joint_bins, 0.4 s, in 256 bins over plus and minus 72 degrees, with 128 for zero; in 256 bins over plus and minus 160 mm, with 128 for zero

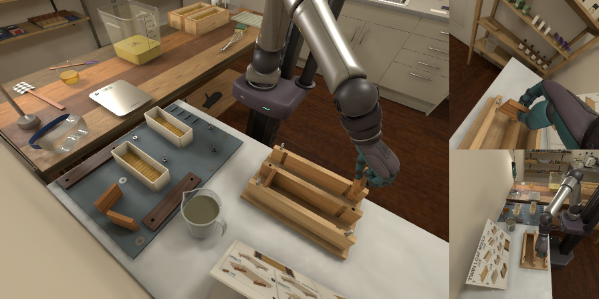R joints -27 30 29 89 18 34 -51, 367 475 170, -1 4 -100, 4 100 4, 7, tips 15 36 124, 24 57 126, 7 58 125, -10 42 56, -22 42 51. Torso joints 662. Base. Camera 848 344 625, -55 -35 -76, -59 81 5

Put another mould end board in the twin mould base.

128 129 128 129 128 126 128 0 128 128 128 128 128 128 128 128 128 128 128 128 128 128 128 128 128 128 128
